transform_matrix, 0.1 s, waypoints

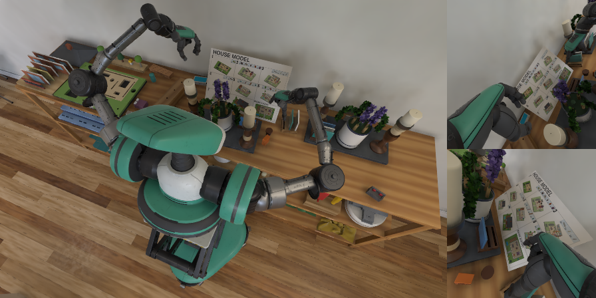R 571 -215 949, -4 4 -100, 64 77 0, 71, tips 15 -13 123, 15 104 124, 6 43 74, -10 40 66, -21 39 59. L 509 176 1200, 4 -1 -100, -89 46 -4, 38, tips 15 -21 124, 24 -73 125, 6 -74 125, -10 -40 66, -22 -39 59. Base. Camera -168 -256 1815, 45 20 -87, 37 -93 -2
right matrix: -0.766 0.642 -0.038 0.571 0.640 0.767 0.038 -0.215 0.054 0.005 -0.999 0.949; gripper: 0.071; thumb: 0.015 -0.013 0.123; index: 0.015 0.104 0.124; middle: 0.006 0.043 0.074; ring: -0.010 0.040 0.066; little: -0.021 0.039 0.059
left matrix: -0.457 -0.889 0.037 0.509 -0.889 0.457 -0.005 0.176 -0.012 -0.035 -0.999 1.200; gripper: 0.038; thumb: 0.015 -0.021 0.124; index: 0.024 -0.073 0.125; middle: 0.006 -0.074 0.125; ring: -0.010 -0.040 0.066; little: -0.022 -0.039 0.059
base: 0.000 0.000 0.000

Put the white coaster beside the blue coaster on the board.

right matrix: -0.701 0.713 -0.031 0.579 0.712 0.701 0.035 -0.231 0.047 0.002 -0.999 0.951; gripper: 0.072; thumb: 0.015 -0.012 0.123; index: 0.015 0.106 0.123; middle: 0.006 0.044 0.073; ring: -0.010 0.040 0.065; little: -0.021 0.039 0.060
left matrix: -0.457 -0.889 0.037 0.509 -0.889 0.457 -0.005 0.175 -0.013 -0.035 -0.999 1.201; gripper: 0.037; thumb: 0.015 -0.020 0.124; middle: 0.006 -0.073 0.125; ring: -0.010 -0.041 0.066; little: -0.021 -0.039 0.059
base: 0.000 0.000 -0.001
